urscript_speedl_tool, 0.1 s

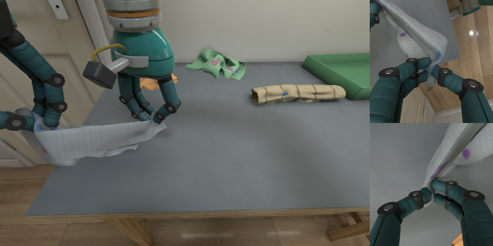R -58 192 211, -1 100 1, -93 -1 38, 0, tips 0 -8 143, 12 9 146, -12 9 145. L -189 133 139, 0 100 1, -38 1 -92, 0, tips 0 5 143, 12 -8 145, -12 -7 145. Base. Head 0 45. Camera 265, 0 71 71, 100 0 0

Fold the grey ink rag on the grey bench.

speedl(in_tool([-0.025, -0.033, -0.079, 0.00, 0.07, 0.11]), a=5) # right
rq_move(255) # right
set_thumb([0.000, 0.000, 0.000]) # right
set_index([0.000, 0.000, 0.000]) # right
set_middle([0.000, 0.000, 0.000]) # right
speedl(in_tool([0.008, -0.043, -0.041, 0.01, 0.00, 0.19]), a=5) # left
rq_move(255) # left
set_thumb([0.000, 0.000, 0.000]) # left
set_index([0.000, 0.000, 0.000]) # left
set_middle([0.000, 0.000, 0.000]) # left
set_base([0.000, 0.000, 0.00])
set_head([0.00, 0.00])
